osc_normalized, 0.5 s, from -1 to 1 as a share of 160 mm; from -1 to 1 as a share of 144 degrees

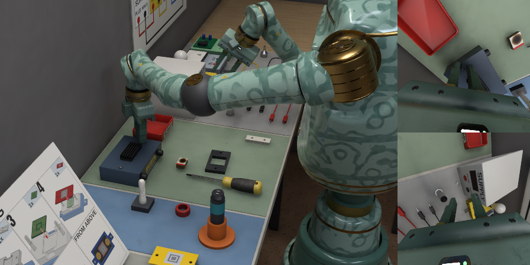R 416 -244 144, 50 0 -87, 87 -2 50, 35. L 572 36 55, 1 1 -100, -64 77 0, 19. Base. Camera 55 1294 900, 23 -82 -52, -96 -27 1

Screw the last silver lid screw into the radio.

[0.000, 0.000, 0.000, 0.000, 0.000, 0.000, 0.37, -0.002, 0.002, 0.003, -0.004, -0.003, 0.445, 0.66, 0.000, 0.000, 0.000]
